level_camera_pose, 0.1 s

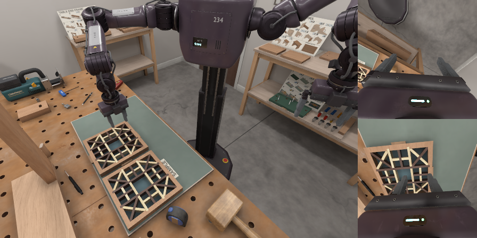R -286 578 611, 0 100 0, 79 0 62, 54. L 442 411 442, 0 100 0, 92 0 -38, 110. Base. Camera 702, -1 68 73, 100 2 0
R428645403500600500579500562054 L611603360500600500592500462110 B500500500

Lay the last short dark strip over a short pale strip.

R426644414500600500579500562069
